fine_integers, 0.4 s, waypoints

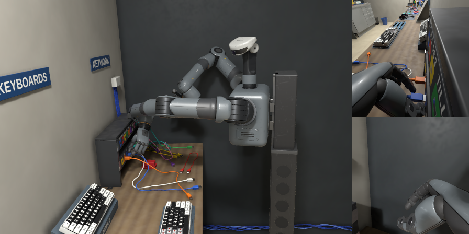R 507 -191 282, 68 -13 -72, 20 -91 35, 9, tips 26 28 124, 25 65 125, 6 44 75, -13 40 67. L 616 125 109, 47 21 -86, 61 -78 15, 15, tips 28 -22 122, 25 -64 125, 6 -43 75, -13 -40 67. Base. Camera -72 1486 674, 30 -92 -25, -95 -30 -5
50739,-19069,28236,26548,4628,10089,938,2561,2834,12414,2510,6450,12473,560,4394,7488,-1311,4037,6697,61602,12495,10934,-28077,-10352,-8298,1510,2816,-2208,12213,2503,-6391,12511,560,-4346,7458,-1311,-4035,6678,0,0,0

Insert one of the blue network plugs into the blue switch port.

51100,-19022,28010,26567,4638,10035,933,2552,2848,12413,2475,6450,12473,560,4421,7515,-1296,4063,6696,62562,12804,10878,-27997,-10491,-8439,3161,2368,-520,12353,2447,-6323,12516,560,-4341,7455,-1301,-4037,6673,10,0,5
